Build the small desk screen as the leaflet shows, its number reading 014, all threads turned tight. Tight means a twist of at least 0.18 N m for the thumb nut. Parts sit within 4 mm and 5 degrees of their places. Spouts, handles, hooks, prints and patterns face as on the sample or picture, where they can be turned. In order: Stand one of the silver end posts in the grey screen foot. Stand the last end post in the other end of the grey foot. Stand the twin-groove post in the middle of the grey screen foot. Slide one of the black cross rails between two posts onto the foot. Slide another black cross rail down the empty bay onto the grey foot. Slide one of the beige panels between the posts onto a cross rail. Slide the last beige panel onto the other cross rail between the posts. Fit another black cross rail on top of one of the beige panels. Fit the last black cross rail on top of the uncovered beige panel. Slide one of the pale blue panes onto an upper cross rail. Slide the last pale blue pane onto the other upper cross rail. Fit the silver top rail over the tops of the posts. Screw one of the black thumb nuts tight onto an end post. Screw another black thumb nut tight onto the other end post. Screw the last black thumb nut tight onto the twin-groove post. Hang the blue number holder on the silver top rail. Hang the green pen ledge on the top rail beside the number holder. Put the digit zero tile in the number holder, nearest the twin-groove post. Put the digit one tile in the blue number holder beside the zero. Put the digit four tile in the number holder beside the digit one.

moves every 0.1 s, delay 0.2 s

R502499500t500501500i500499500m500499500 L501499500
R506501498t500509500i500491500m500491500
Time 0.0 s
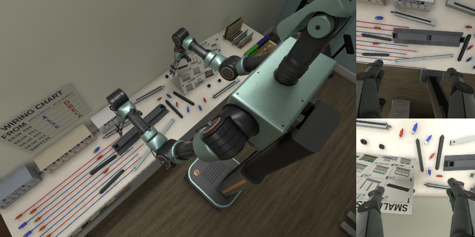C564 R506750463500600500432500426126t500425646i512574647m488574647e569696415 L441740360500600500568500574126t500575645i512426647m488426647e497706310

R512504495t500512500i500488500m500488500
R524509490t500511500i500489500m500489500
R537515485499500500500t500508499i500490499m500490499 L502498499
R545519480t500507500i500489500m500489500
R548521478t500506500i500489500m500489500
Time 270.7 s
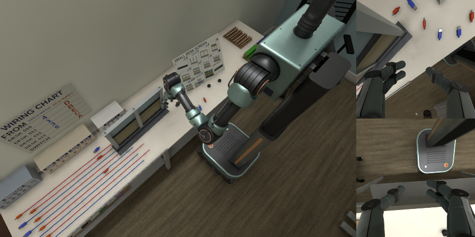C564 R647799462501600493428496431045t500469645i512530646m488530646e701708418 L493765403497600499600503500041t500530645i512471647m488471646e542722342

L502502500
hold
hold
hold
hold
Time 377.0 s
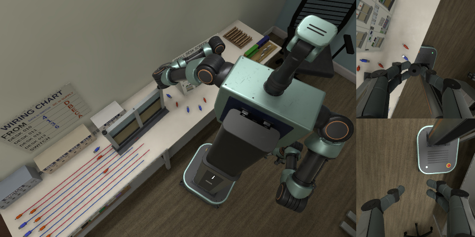C564 R649811334494600498416496554045t500469645i512530646m488530646e620721270 L557750442509599488588486455017t500517645i512483646m488483646e484716416

hold
hold
B500500503
B500498513
B500496528
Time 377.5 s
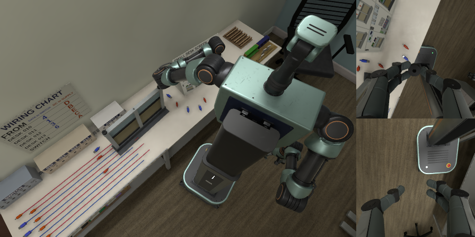C564 R649811334494600498416496554045t500469645i512530646m488530646e620721270 L557750442509599488588486455017t500517645i512483646m488483646e484716415

B500494543
B500492555
B499491564
L501499499 B499490572
B500490575
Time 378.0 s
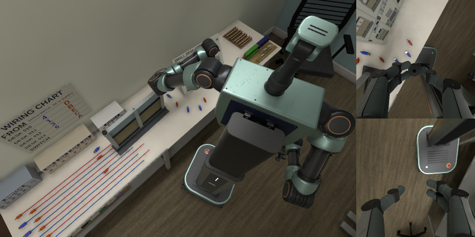C564 R651811341494600497410496544045t500469645i512530646m488530646e629721275 L547750438511599489593486465017t500517645i512483646m488483646e478716403

B500489574
B500490572
B500491566
B500492558
B500494545
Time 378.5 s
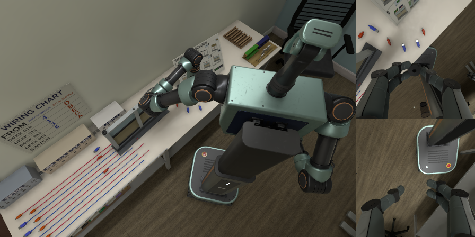C564 R653811357495600496402496519045t500469645i512530646m488530646e649721288 L527750423513599492599486491017t500517645i512483646m488483646e470716372

B500496532
B500498517
B500499510
B502500514
B505501528
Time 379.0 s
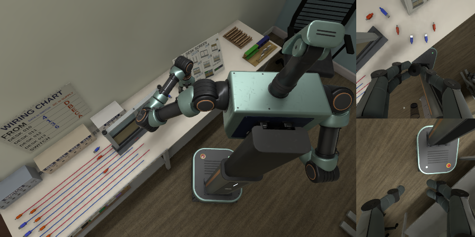C564 R652811367496600495400496504045t500469645i512530646m488530646e659721298 L518750414514599494599486505017t500517645i512483646m488483646e468716354

B507501543
B508501557
B509501565
B511502571
B512502576
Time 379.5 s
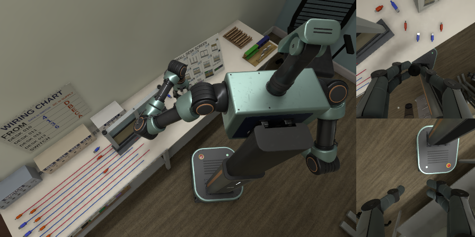C564 R648811377496600494400496492045t500469645i512530646m488530646e662721309 L509750407515599496597486517017t500517645i512483646m488483646e467716342

B511502576
B510501572
B509501565
B508501556
B507501543
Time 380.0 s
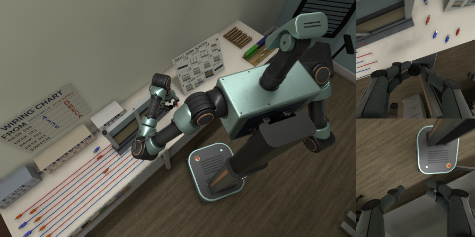C564 R634811397498600494406496466045t500469645i512530646m488530646e666721335 L491750390516599500590486542017t500517645i512483646m488483646e468716315

B505501529
B502501514
hold
hold
hold
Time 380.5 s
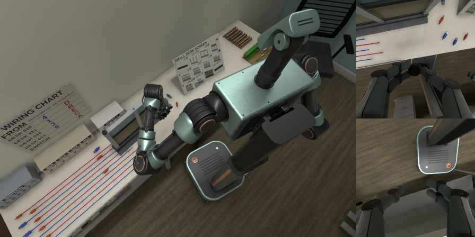C564 R624811406499600493412496453045t500469645i512530646m488530646e664721349 L484750379515599502583486554017t500517645i512483646m488483646e472716302

hold
hold
hold
R500496500e500497500 L500496500e500497500
R501490500e500490500 L501489500e500490500
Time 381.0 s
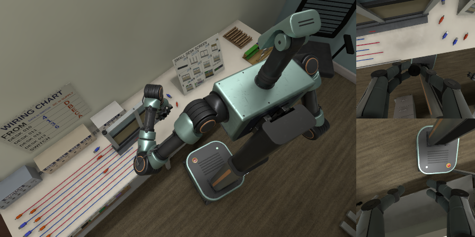C564 R624811406499600494412496453045t500469645i512530646m488530646e665721349 L485750378515599502583486554017t500517645i512483646m488483646e472716302

R501482500e500482500 L501481500e500482500
R501476500e501478500 L501476500e498476500
R500473500e502477499 L501473499e495473500
R500475500e501478499 L500475500e497476500
R500477500e500478500 L500476500e499477500
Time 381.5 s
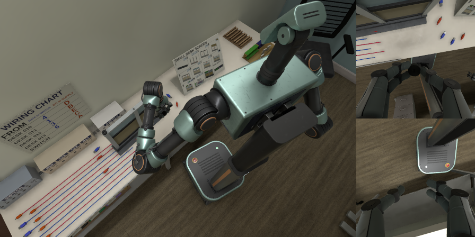C564 R624806406499600494412496453045t500469645i512530646m488530646e665714349 L485744379515599502583486554017t500517645i512483646m488483646e471710302

R501479500e500479500 L501479500e500479500
R501479500e500479500 L501479500t500496498m500501500e500479500
R501479499e500479500 L501479500e500479500
R500481500e499480500 L500480500e501480500
R500485500e497481501 L500485500t500495498i500504499m500503499e506484499
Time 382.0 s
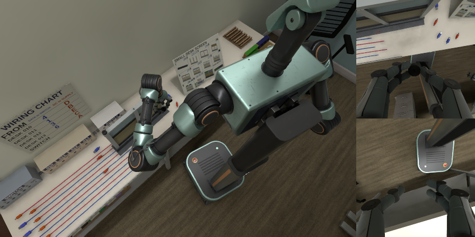C564 R624792406499600494412496453045t500469645i512530646m488530646e665703348 L485731379515599502583486554017t500517645i512483646m488482646e470698302

L501493500i500505499m500504499
Lt500494498
hold
L500498500
Lt500495498
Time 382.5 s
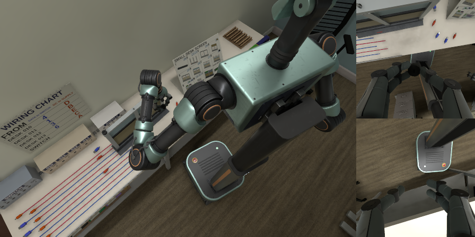C564 R624786406499600493412496453045t500469645i512530646m488530646e664696349 L485725379515599502583486554017t500516645i512482647m488482646e472692302

L500499500
L497500500500497500500t500496499m500503499
L493502502499494501500
L486505504498489502500
L480508505497484502500i500504499
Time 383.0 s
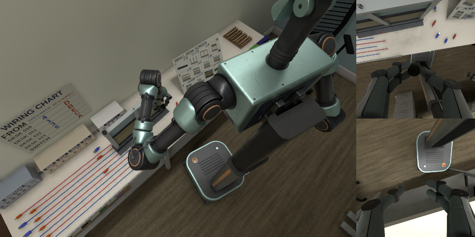C564 R624786406499600493412496453045t500469645i512530646m488530646e664696349 L484725379515599502583486555017t500516645i512482647m488482646e471691302

L476508506497482503500t500496499
L475509507497481503500m500502500
L475509507497481503500i500503499
L476509506497481504500t500497499
L476509506498480504500
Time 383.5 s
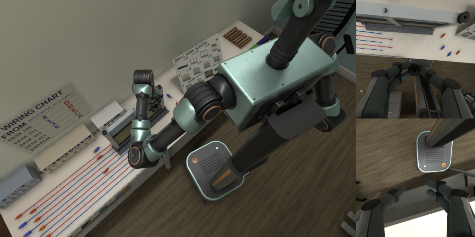C564 R624786406499600494412496453045t500469645i512530646m488530646e665696349 L475729381512599501567492574017t500517645i512482647m488482646e471692305

L475509506498480504500m500502499
L475509506498480504500
L475509506498481504500i500502499
L475509506498481504500t500498499i500503499
L475509506499481504500t500497499
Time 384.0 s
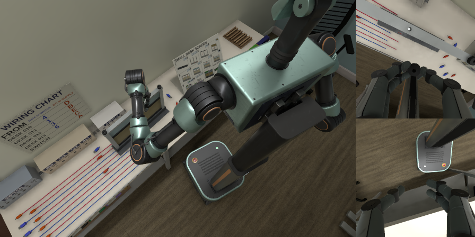C564 R624786406499600494412496453045t500469645i512530646m488530646e665696349 L459735384505600499533499594017t500517645i512482647m488482647e472696310

L479509505500484503500
L481509504500487503500
L487508502500493502500
L492507501500497501500i500504499
L496504500t500496499
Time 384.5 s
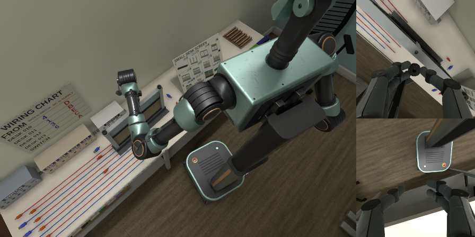C564 R624786406499600493412496453045t500469645i512530646m488530646e665696349 L447740387501600498503502600018t500517645i512482647m488482646e473698315

L499502500
hold
L501499499
hold
Lt500497499i500503499
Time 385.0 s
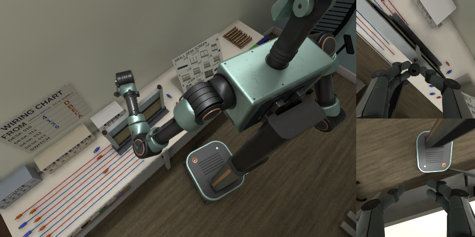C564 R624786406499600493412496453045t500469645i512530646m488530646e665696349 L444743387500600498500502600017t500517645i512482647m488482646e473699316

hold
hold
hold
L501498499
hold
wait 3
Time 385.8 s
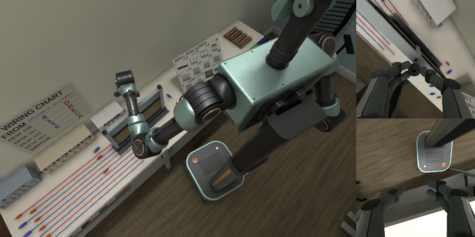C564 R624786406499600493412496453045t500469645i512530646m488530646e664696349 L444742387500600498500502600017t500517645i512482647m488482646e473698316

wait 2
L497500501
L494501501
L493501501
L494502501
L496502501
L498503500
L500503499
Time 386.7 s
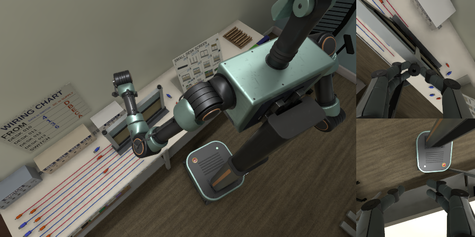C564 R624786406499600493412496453045t500469645i512530646m488530646e665696349 L441743388500600498500502600017t500517645i512482647m488482646e472698317

L501503499
L501503500
L501503500
hold
hold
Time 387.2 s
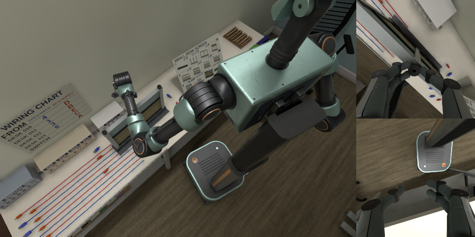C564 R624786406499600493412496453045t500469645i512530646m488530646e665696349 L441745388500600498500502600017t500517645i512482647m488482646e473699318

hold
L501500500500523500500
L502500499500545500500
L502499499500555500500
L502499499500555500500
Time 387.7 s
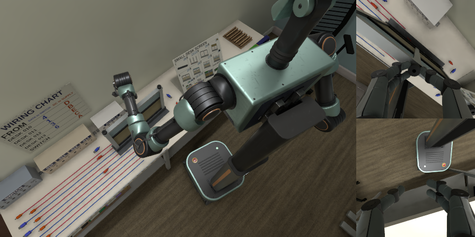C564 R624786406499600493412496453045t500469645i512530646m488530646e665696349 L441746388499600498522502598017t500517645i512482647m488482646e473699318

L502500499500556500500
L502500498500557500500
L501499498500556500500
L501499498500556500500i500504499
L500499499500557500500
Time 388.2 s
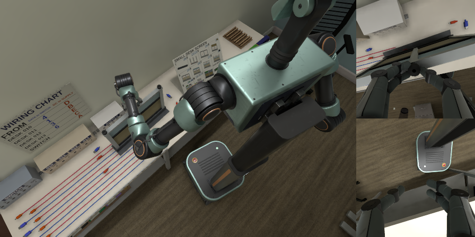C564 R624786406499600494412496453045t500469645i512530646m488530646e664696349 L441746387498600499594502534017t500517645i512482647m488482646e473699315

L500499499500555500500
L500499499500555500500
L500499499500556500500
L500499499500556500500
L500499499500556500500
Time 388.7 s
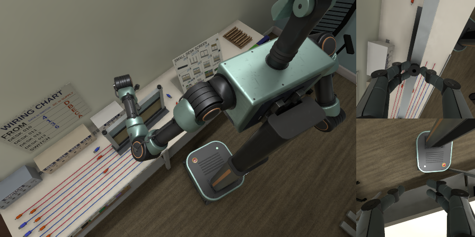C564 R624786406499600494412496453045t500469645i512530646m488530646e664696349 L441746386498600502579502438017t500517645i512482647m488482646e472697313

L499499500500557500500
L499499500500556500500
L499499501500557500500
L500500501500556500500
L500499501500555500500
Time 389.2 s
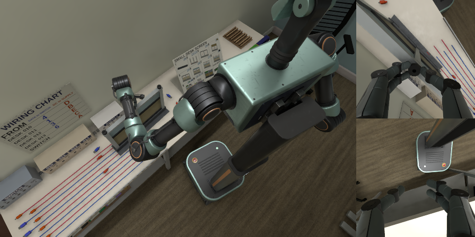C564 R624786406499600494412496453045t500469645i512530646m488530646e665696349 L440746386501600502488502401017t500517645i512482647m488482646e471695312

L500499501500557500500i500503499
L500499501500557500500
L501499501500557500500
L501499501500557500500
L501499501500556500500t500496499
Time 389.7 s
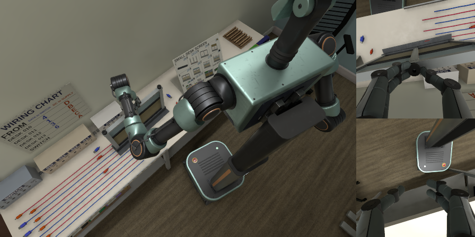C564 R624786406499600494412496453045t500469645i512530646m488530646e665696349 L440746387503600501410503457017t500517645i512482647m488482646e471696315

L502499501500556501500
L502499501500556501500
L502499501500557500500
L502499501500554499500t500497499i500503499
L502499500500536500500t500499500i500501500m500501500
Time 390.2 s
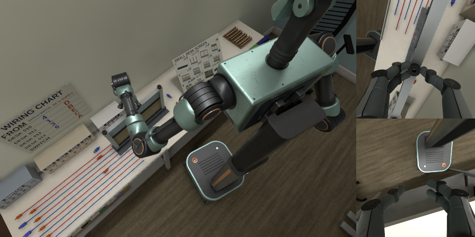C564 R624786406499600493412496453045t500469645i512530646m488530646e665696349 L440746387502600498415502553017t500517645i512482647m488482646e472698317

L501499500500516500500t500501500i500499500m500499500
L501499500500505500500t500503500i500498500m500498500
Lt500504500i500497500m500496500
Lt500505500i500496500m500495500
Lt500506500i500495500m500494500
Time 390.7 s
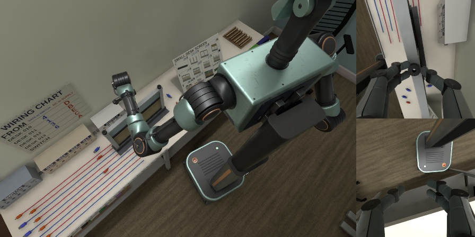C564 R624786406499600493412496453045t500469645i512530646m488530646e665696349 L440746388501600497447503584021t500519646i512481647m488481647e473699318

Lt500504500i500497500m500497500
L501499499500496500500m500499500
L501499499500476500500
L500499499500456500500
L500500499500446500500
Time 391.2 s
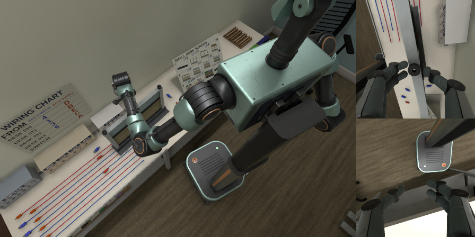C564 R624786406499600493412496453045t500469645i512530646m488530646e665696349 L440746388502600497441503581032t500525646i512476647m488476647e473699318

L500500498500442501500
L500499498500442501500
L501498498500443500500
L502499498500443500500
L501499499500442500500
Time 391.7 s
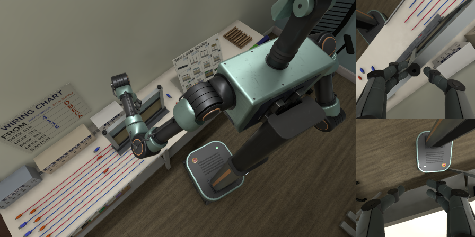C564 R624786406499600493412496453045t500469645i512530646m488530646e665696349 L440746387502600500400502495032t500525646i512476647m488476647e472698316

L501499499500441500500
L502499499500441500500
L502499499500443500500
L502499499500443500500
L502499500500443500500
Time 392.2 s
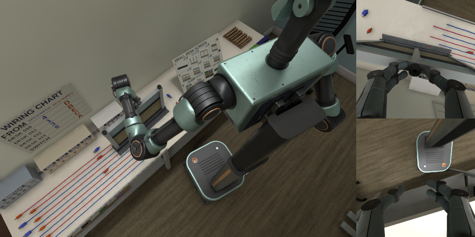C564 R624786406499600493412496453045t500469645i512530646m488530646e665696349 L440746387502600502454502411032t500525646i512476647m488476647e471696314

L502499500500443500500
L502499500500442500500
L502499500500441501500
L502499500500443501500
L502500501500442500500
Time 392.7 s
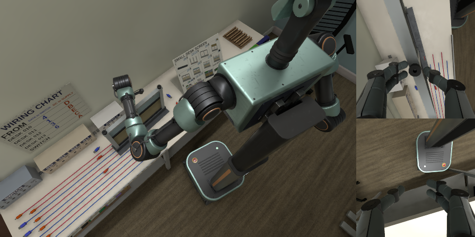C564 R624786406499600493412496453045t500469645i512530646m488530646e665696349 L441746387500600502553502415032t500525646i512476647m488476647e472696313

L501499501500443500500
L501499501500441500500
L501499501500442500500
L501499501500442500500
L500499500500442500500
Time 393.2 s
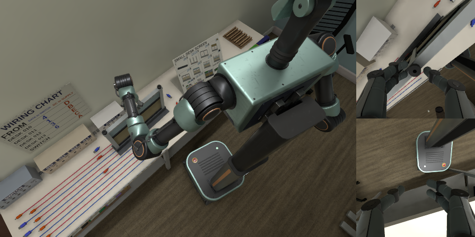C564 R624786406499600493412496453045t500469645i512530646m488530646e665696349 L441746387498600500600502503032t500525646i512476647m488476647e473698314

L500499500500443500500
L500499500500442501500
L500499501500441501500
L500499500500441500500
L500499500500445500500t500495500i500505500m500504500
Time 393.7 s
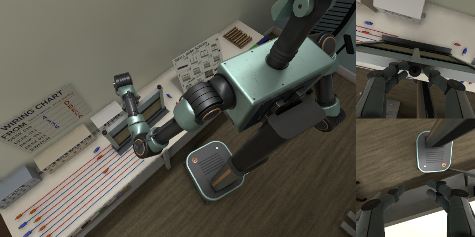C564 R624786406499600493412496453045t500469645i512530646m488530646e665696349 L441746387499600498548502588032t500525646i512476647m488476647e473699317

L500499500500464500500t500494500i500506500m500505500
L501499500500483500500i500506500m500505500
Lt500496500i500504500m500505500
Lt500495498i500504498m500503499
Lt500492497i500507497m500505498
